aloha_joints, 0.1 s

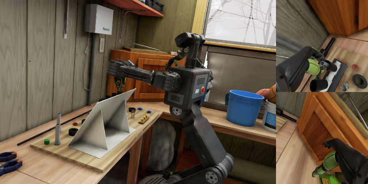R joints 42 80 3 113 83 -101 22, 384 -427 347, 0 0 -100, 100 0 0, 96, tips 15 -12 123, 21 106 124, 4 106 125, -13 107 122, -28 104 102. L joints 97 33 -95 103 63 -69 65, 536 66 191, 0 -2 -100, -98 20 0, 13, tips 15 -33 124, 23 -61 125, 6 -60 125, -10 -43 56, -22 -41 51. Torso joints 356. Base. Camera -572 1315 584, 58 -78 -24, -78 -62 12
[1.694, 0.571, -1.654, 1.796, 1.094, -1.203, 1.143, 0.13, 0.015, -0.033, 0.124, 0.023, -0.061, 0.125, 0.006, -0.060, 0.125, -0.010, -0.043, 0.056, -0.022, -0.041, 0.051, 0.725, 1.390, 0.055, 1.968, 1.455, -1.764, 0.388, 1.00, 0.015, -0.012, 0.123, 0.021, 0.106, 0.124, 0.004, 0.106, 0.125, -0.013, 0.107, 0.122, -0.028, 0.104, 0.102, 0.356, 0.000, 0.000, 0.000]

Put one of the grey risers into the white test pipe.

[1.684, 0.570, -1.658, 1.798, 1.080, -1.197, 1.150, 0.00, 0.015, -0.037, 0.123, 0.023, -0.059, 0.124, 0.006, -0.058, 0.124, -0.010, -0.043, 0.056, -0.022, -0.041, 0.050, 0.724, 1.390, 0.056, 1.967, 1.454, -1.764, 0.387, 1.00, 0.015, -0.012, 0.123, 0.021, 0.106, 0.124, 0.004, 0.106, 0.125, -0.013, 0.107, 0.122, -0.028, 0.104, 0.102, 0.356, 0.000, 0.000, 0.000]
